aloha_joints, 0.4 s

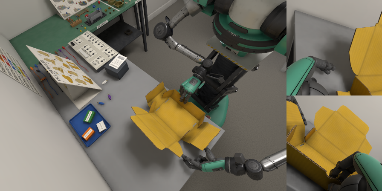R joints 54 29 -100 123 -22 -87 92, 385 38 839, 46 8 -88, 87 15 47, 0, tips 15 45 123, 24 57 125, 3 56 125, -10 43 56, -22 42 51. L joints 29 59 -38 82 123 -39 7, 537 250 852, -4 -89 -46, -98 -6 20, 96, tips 15 9 124, 24 -102 126, 6 -102 126, -10 -40 66, -21 -39 59. Torso joints 266. Base. Camera 713 237 1559, -20 -45 -87, -81 57 -12
[0.503, 1.029, -0.664, 1.436, 2.147, -0.673, 0.123, 1.00, 0.015, 0.009, 0.124, 0.024, -0.102, 0.126, 0.006, -0.102, 0.126, -0.010, -0.040, 0.066, -0.021, -0.039, 0.059, 0.943, 0.499, -1.742, 2.142, -0.384, -1.525, 1.613, 0.00, 0.015, 0.045, 0.123, 0.024, 0.057, 0.125, 0.003, 0.056, 0.125, -0.010, 0.043, 0.056, -0.022, 0.042, 0.051, 0.266, 0.000, 0.000, 0.000]

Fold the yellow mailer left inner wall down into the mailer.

[0.690, 0.876, -0.726, 1.212, 2.120, -0.983, 0.082, 1.00, 0.015, 0.009, 0.124, 0.024, -0.103, 0.125, 0.006, -0.102, 0.126, -0.010, -0.040, 0.066, -0.022, -0.039, 0.059, 0.941, 0.497, -1.740, 2.140, -0.386, -1.528, 1.616, 0.00, 0.017, 0.075, 0.107, 0.021, 0.042, 0.119, 0.005, 0.041, 0.118, -0.010, 0.043, 0.056, -0.021, 0.041, 0.052, 0.266, 0.000, 0.000, 0.000]
